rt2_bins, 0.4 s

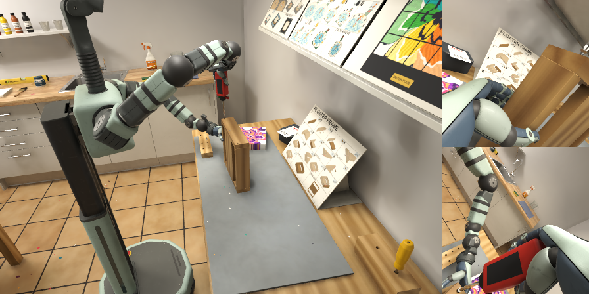R 528 -17 425, 1 16 -99, 1 99 16, 25, tips -17 18 97, 17 51 103, 6 61 105, -12 60 102. L 556 -25 151, -17 -98 -9, -98 17 0, 52, tips 12 -7 105, 17 -71 105, 3 -71 105, -10 -72 102. Base. Camera 107 -1086 816, 30 80 -53, 92 -39 -7

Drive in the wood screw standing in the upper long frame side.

0 128 129 126 128 128 128 222 128 128 128 128 128 128 128 128 128 128 128 128 128 128 128 128 128 128 138 128 128 128 128 128 128 128 128 128 128 128 128 128 128 128
